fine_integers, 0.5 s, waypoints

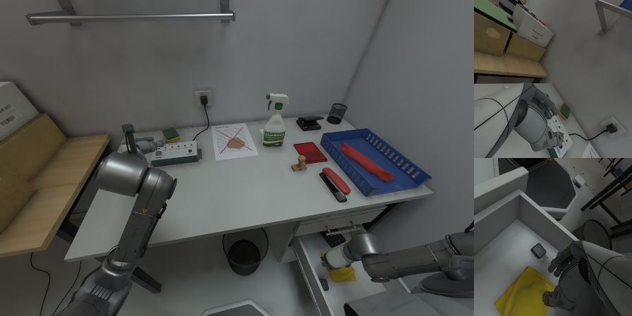R 281 -506 418, 7 -44 -90, 8 90 -43, 37, tips 14 24 134, 25 77 135, 6 78 136, -11 78 132. L 627 152 948, 78 -51 -37, -46 -86 21, 34, tips 14 -26 135, 25 -76 136, 7 -76 135, -11 -76 132. Base. Head -11 43. Camera 134 -19 1296, 72 -14 -68, -20 -98 0
28087,-50645,41761,910,29771,-6834,3749,1416,2375,13412,2494,7730,13530,645,7759,13551,-1123,7801,13163,62682,15184,94790,22502,-3973,14242,3387,1448,-2594,13455,2464,-7575,13559,653,-7627,13486,-1116,-7619,13158,0,0,0,-1999,7493

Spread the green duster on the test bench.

25147,-50049,47761,2474,30417,-4844,3742,1421,2344,13432,2497,7720,13529,642,7755,13554,-1118,7881,13205,62694,15201,94816,22509,-4018,14211,3421,1441,-2595,13458,2510,-7662,13467,654,-7664,13458,-1114,-7632,13162,12,-1,6,-2005,7491
